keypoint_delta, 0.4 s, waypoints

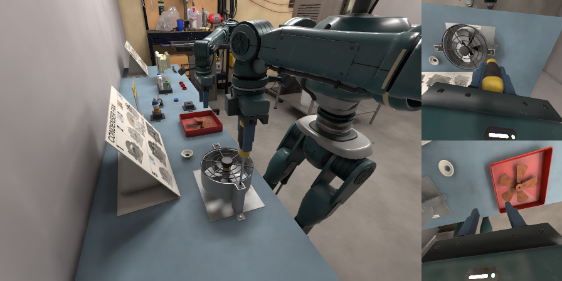R -32 327 785, -1 100 1, -29 -1 96, 58. L 78 251 367, 3 100 0, 15 -1 -99, 29. Base. Camera 508, 0 56 83, 100 0 0

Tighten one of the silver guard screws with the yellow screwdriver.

R500500500 L501494499497500531498500472 B500500500
